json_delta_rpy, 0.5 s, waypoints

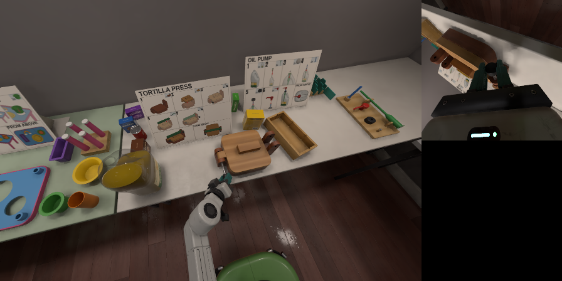R 643 73 58, 56 -54 -63, 1 76 -64, 24. Base. Camera 506 179 680, 47 -12 -87, -25 -97 0

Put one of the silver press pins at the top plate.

{"arm": {"position": {"x": 17.1, "y": -0.4, "z": 0.3}, "rotation": {"roll": 0.6, "pitch": -0.1, "yaw": -0.2}, "grip": 0.00}, "base": {"forward": 0.4, "left": 0.2, "turn_left": 0.0}}
